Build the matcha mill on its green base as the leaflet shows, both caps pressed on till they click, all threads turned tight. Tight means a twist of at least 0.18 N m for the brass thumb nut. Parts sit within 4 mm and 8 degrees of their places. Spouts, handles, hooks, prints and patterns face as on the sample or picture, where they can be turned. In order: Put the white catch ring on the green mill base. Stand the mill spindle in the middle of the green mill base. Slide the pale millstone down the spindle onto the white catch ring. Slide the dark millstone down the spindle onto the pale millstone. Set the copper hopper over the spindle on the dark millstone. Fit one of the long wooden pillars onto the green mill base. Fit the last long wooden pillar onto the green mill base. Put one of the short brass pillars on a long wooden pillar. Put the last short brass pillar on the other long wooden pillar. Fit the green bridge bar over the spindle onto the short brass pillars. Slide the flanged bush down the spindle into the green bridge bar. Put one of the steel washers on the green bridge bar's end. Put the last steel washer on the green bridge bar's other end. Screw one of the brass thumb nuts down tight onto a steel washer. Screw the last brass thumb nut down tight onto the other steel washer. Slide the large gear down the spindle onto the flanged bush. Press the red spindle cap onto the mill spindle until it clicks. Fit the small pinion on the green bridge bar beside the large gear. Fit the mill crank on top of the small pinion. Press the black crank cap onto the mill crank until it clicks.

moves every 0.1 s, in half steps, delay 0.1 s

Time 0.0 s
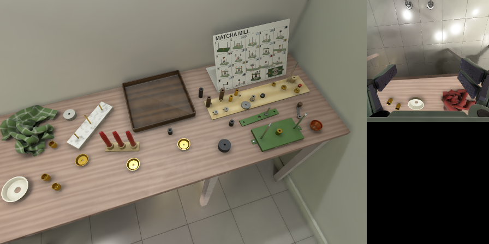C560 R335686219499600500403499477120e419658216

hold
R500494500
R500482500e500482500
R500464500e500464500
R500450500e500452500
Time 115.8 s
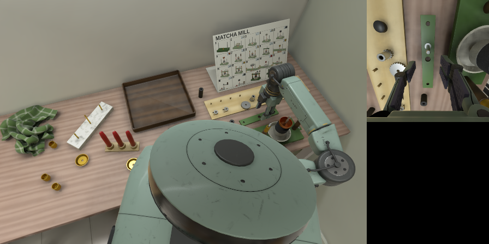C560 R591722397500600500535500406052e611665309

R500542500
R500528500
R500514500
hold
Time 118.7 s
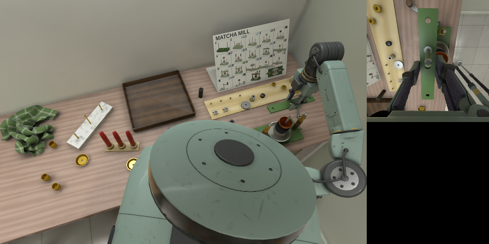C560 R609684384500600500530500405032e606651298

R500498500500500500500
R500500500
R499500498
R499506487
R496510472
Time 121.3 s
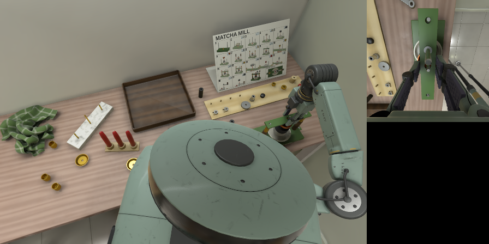C560 R608696373500600500530500405032e607657286

R500510500
R500512500
R500500500500500500500
hold
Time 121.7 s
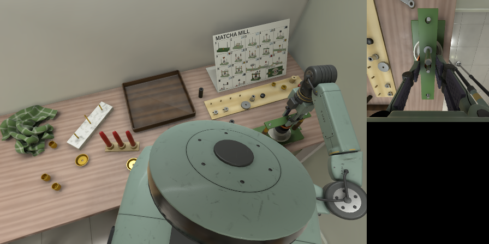C560 R608697373500600500530500405032e607657286

hold
hold
hold
hold
R500494500
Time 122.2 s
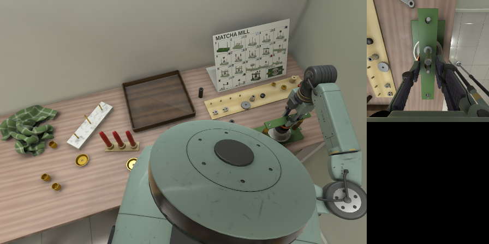C560 R608697373500600500530500405032e607657285

R500490500
hold
R499496503
R499500503
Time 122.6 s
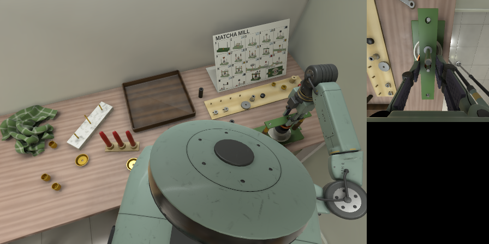C560 R608696373500600500530500405032e607657286

R499502503
R499506503
R498510501
R498508501
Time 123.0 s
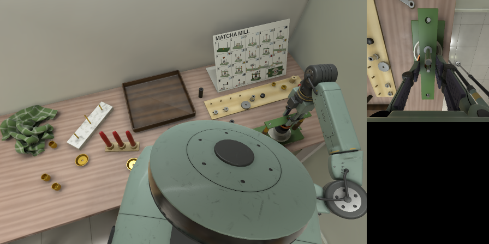C560 R608697373500600500530500405032e607657286

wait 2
R499498503
R499492503
R498492501
R497494499
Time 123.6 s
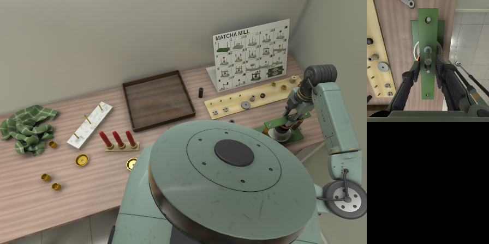C560 R608697373500600500530500405032e607657286

R497498499
R498502501
R498506501
R498510501
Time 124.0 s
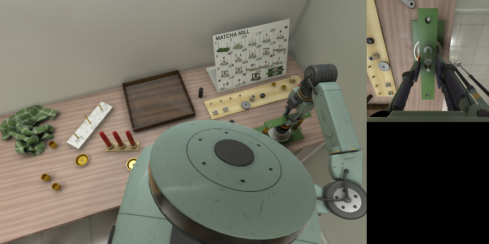C560 R608696373500600500530500405032e607657286

hold
hold
R498498501
R500492500
hold
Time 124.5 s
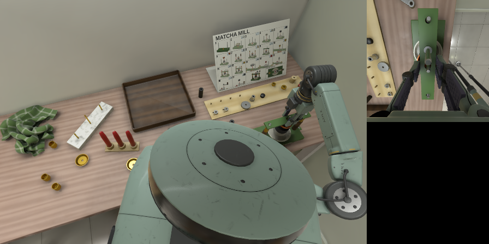C560 R607697373500600500530500405032e607657286

R503494501
R504500502
R503502501
R500506500
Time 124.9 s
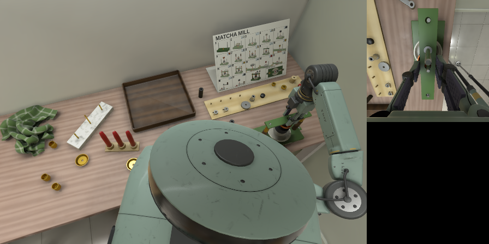C560 R608697373500600500530500405032e607657286

R500508500
R500506500
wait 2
R500498500
R500492500
R499492498
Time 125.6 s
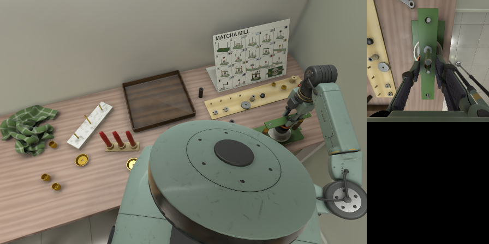C560 R608697373500600500530500405032e607657286

R496494498
R496500498
R499502498
R499506498
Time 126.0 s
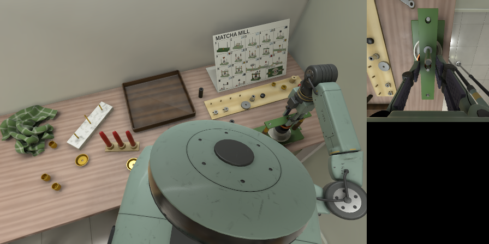C560 R608696373500600500530500405032e607657285

R500508500
R500508500
hold
hold
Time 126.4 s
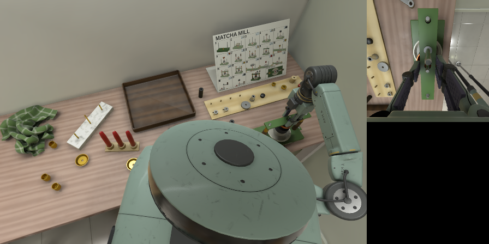C560 R608697373500600500530500405032e607657285

R498498501
R500492500
R501492502
R503494501
hold
R503502501
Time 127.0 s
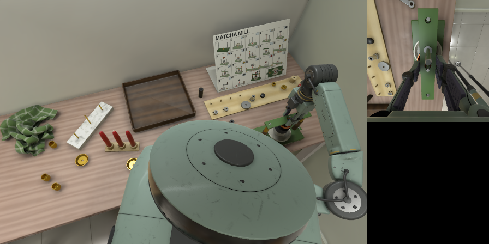C560 R608696373500600500530500405032e607657285

R500506500
R500510500
hold
hold
